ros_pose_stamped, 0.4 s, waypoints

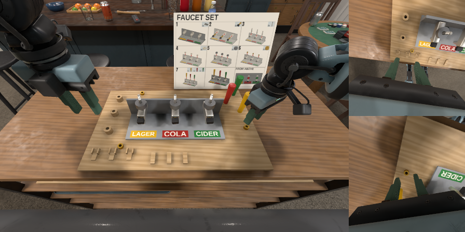R 470 -260 73, 0 0 -100, -48 87 0, 35. L 407 207 192, 0 -1 -100, -7 -100 1, 40. Base. Head 0 51. Camera 186 0 435, 63 0 -78, 0 -100 0
right_pose: {position: {x: 0.4700, y: -0.2604, z: 0.0730}, orientation: {x: -0.250, y: 0.968, z: 0.000, w: 0.001}}
right_gripper: {position: 0.0353}
left_pose: {position: {x: 0.4073, y: 0.2074, z: 0.1917}, orientation: {x: 0.999, y: -0.036, z: 0.002, w: 0.004}}
left_gripper: {position: 0.0399}
base: {forward: 0.0000, left: 0.0000, turn_left: 0.000}
head: {pan: -0.001, tilt: 0.891}

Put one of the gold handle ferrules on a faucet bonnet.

right_pose: {position: {x: 0.4714, y: -0.2624, z: 0.0257}, orientation: {x: -0.252, y: 0.968, z: -0.002, w: 0.004}}
left_pose: {position: {x: 0.4075, y: 0.2077, z: 0.1914}, orientation: {x: 0.999, y: -0.036, z: 0.001, w: 0.004}}
